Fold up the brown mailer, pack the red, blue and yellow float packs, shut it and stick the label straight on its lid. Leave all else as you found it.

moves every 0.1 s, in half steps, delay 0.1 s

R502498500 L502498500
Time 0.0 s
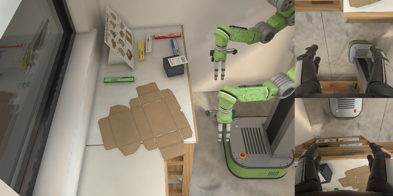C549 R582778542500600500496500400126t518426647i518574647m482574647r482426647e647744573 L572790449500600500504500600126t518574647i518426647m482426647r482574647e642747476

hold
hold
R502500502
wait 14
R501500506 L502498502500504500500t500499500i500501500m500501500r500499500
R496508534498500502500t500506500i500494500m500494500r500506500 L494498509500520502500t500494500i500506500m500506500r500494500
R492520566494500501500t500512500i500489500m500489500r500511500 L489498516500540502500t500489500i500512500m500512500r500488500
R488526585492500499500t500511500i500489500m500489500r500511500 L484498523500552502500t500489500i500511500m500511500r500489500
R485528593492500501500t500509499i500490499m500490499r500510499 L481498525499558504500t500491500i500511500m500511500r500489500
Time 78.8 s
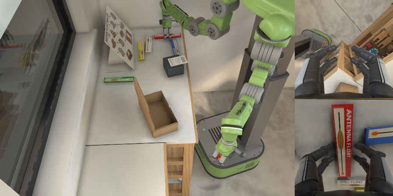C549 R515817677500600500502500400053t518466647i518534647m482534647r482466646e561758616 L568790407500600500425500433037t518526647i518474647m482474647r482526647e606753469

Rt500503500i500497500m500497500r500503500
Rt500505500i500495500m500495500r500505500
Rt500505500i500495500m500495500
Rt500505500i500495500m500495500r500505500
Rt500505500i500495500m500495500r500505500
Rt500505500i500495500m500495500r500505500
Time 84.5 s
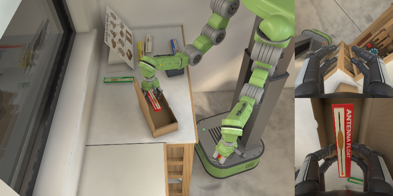C549 R485792505501600501406501465034t518475646i518525646m482525646r482475646e544755548 L568790407500600500425500433037t518526647i518474647m482474647r482526647e606753469

R501496492
hold
hold
hold
hold
hold
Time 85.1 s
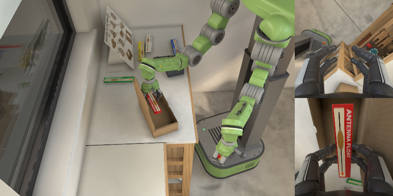C549 R485792504500600500406500465034t518475646i518525646m482525646r482475646e543755547 L568790407500600500425500433037t518526647i518474647m482474647r482526647e606753469

R499500504
hold
R501498504
hold
hold
B498504499
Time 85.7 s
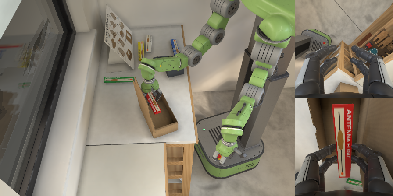C549 R485792504500600500406500465034t518475646i518525646m482525646r482475646e543755547 L568790407500600500425500433037t518526647i518474647m482474647r482526647e606753469

B491514495
B483527491
B479535489
B479535490
B484526493
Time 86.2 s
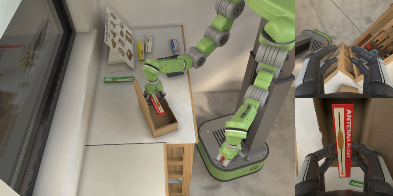C549 R494792499500600500405500468034t518475646i518525646m482525646r482475646e556755539 L575790400500600500424500435037t518526647i518474647m482474647r482526647e616753459

B493512496
hold
hold
hold
hold
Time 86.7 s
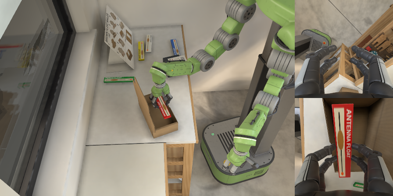C549 R497793496500600500405500469034t518475646i518525646m482525646r482475646e558755537 L577790397500600500423500436037t518526647i518474647m482474647r482526647e618753456

hold
hold
hold
hold
hold
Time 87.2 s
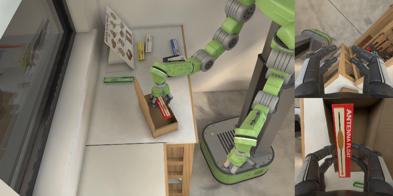C549 R498792495500600500405500468034t518475646i518525646m482525646r482475646e558755537 L578790395500600500423500436037t518526647i518474647m482474647r482526647e618753456

R487500496
R477502484 L504498501
R477502482
R482500487
hold
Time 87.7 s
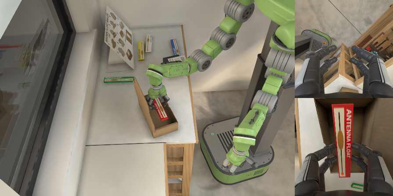C549 R493793493500600500405500469034t518475646i518525646m482525646r482475646e554753534 L577790396500600500423500436037t518526647i518474647m482474647r482526647e618753456

R500498502
R501498504
hold
R502502502
R500524502500498500500
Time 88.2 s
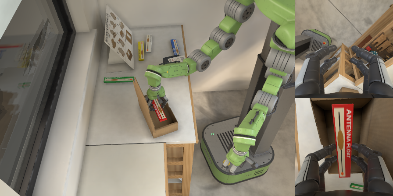C549 R492793492500600500405500469034t518475646i518525646m482525646r482475646e554752534 L577790396500600500423500436037t518526647i518474647m482474647r482526647e618753456

R498548502
R499562504
R501564504
R502562502
R502552502498500502500
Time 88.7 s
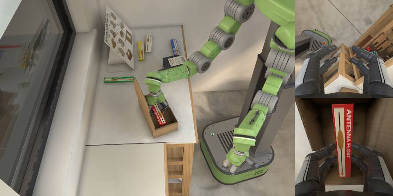C549 R492808492501600501405501468034t518475646i518525646m482525646r482475646e555757535 L577790396500600500423500436037t518526647i518474647m482474647r482526647e618753456

R504540503
R504528503t500509498i500487496m500488497r500512496
R502514502t500503499i500495499m500496499r500504499
Rt500499500i500501500m500501500r500499500
Rt500499500r500499500
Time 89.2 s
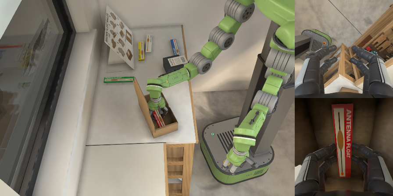C549 R492816492500600500405500468036t518474646i518526646m482526646r482474646e556759535 L577790396500600500423500436037t518526647i518474647m482474647r482526647e618753456

Rt500499500i500502500m500502500r500499500
Rt500498500i500502500m500502500r500498500
Rt500496500i500504500m500504500r500496500
Ri500505500m500505500r500495500
Ri500505500r500495500
Rm500504500
hold
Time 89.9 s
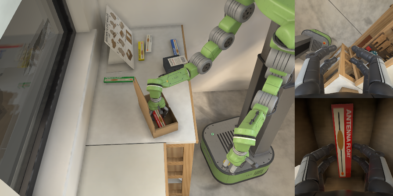C549 R492816492500600500405500468047t518469647i518532646m482532646r482469646e556759536 L577790396500600500423500436037t518526647i518474647m482474647r482526647e618753456

hold
R502464502
R502426502r500499501
R500404502i500499501m500499501r500500501
R502402509500498498500t500497500i500502500m500501500r500498500
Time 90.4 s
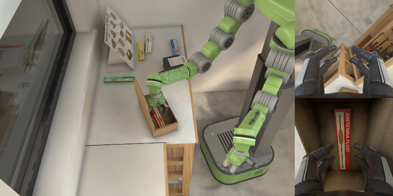C549 R492803492499600499405499468048t518469647i518533646m482533646r482467647e555757535 L577790396500600500423500436037t518526647i518474647m482474647r482526647e618753456

R509422538500496498500m500501500
R518452570500492500500m500501500
R521478593500490500500r500499500
R524492602502490498500t500499500
R526498604502490498500
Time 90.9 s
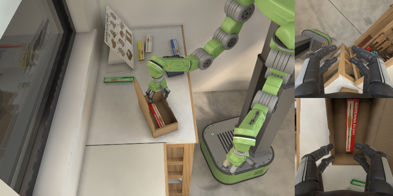C549 R496792510499600499408499461053t518466647i518535646m482534646r482466646e560758545 L577790396500600500423500436037t518526647i518474647m482474647r482526647e618753456

R526500604502490498500
R526502604502490498500
R524502604502490498500
R524500604502490498500
R526500604500488498500
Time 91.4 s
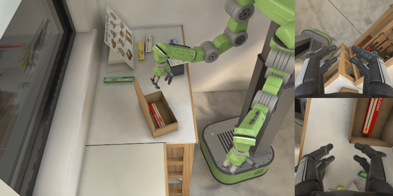C549 R503792538499600499412499453053t518466646i518535646m482534646r482466646e572758559 L577790396500600500423500436037t518526647i518474647m482474647r482526647e618753456

R526502604500486498500
R526502604502482498500
R526500604502472500500
R526500604502460500500
R524500600502446500500
